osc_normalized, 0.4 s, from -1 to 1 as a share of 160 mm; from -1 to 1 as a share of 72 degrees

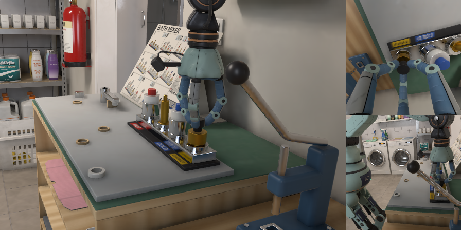R 603 -257 105, 1 0 -100, 66 75 0, 22, tips 0 -19 146, 16 9 146, -17 10 146. Base. Camera 239 -889 325, 42 86 -28, 91 -42 5

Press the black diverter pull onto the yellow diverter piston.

[0.000, 0.000, 0.000, 0.000, 0.000, 0.000, 0.59, 0.000, -0.047, 0.009, 0.052, 0.027, 0.015, -0.059, 0.033, 0.015, 0.000, 0.000, 0.000]
